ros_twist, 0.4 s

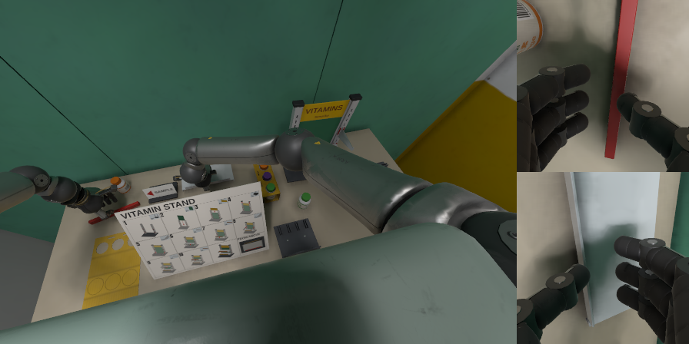R 588 107 72, 44 -1 -90, 90 2 44, 20, tips 0 -20 145, 23 18 147, 0 18 147, -23 18 146. L 551 498 55, 19 4 -98, -95 -23 -20, 22, tips 0 21 145, 23 -19 146, 0 -19 146, -23 -19 146. Base. Camera 124 -12 785, 52 -12 -84, -23 -97 0

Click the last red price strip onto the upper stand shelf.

right_twist: {linear: {x: -0.005, y: -0.001, z: -0.072}, angular: {x: 0.00, y: 0.00, z: 0.00}}
right_gripper: {position: 0.020}
right_thumb: {thumb_x: 0.000, thumb_y: 0.000, thumb_z: 0.000}
right_index: {index_x: 0.000, index_y: 0.000, index_z: 0.000}
right_middle: {middle_x: 0.000, middle_y: 0.000, middle_z: 0.000}
right_ring: {ring_x: 0.000, ring_y: 0.000, ring_z: 0.000}
left_twist: {linear: {x: 0.000, y: 0.000, z: 0.000}, angular: {x: 0.00, y: 0.00, z: 0.00}}
left_gripper: {position: 0.022}
left_thumb: {thumb_x: 0.000, thumb_y: 0.000, thumb_z: 0.000}
left_index: {index_x: 0.000, index_y: 0.000, index_z: 0.000}
left_middle: {middle_x: 0.000, middle_y: 0.000, middle_z: 0.000}
left_ring: {ring_x: 0.000, ring_y: 0.000, ring_z: 0.000}
cmd_vel: {linear: {x: 0.000, y: 0.000}, angular: {z: 0.000}}
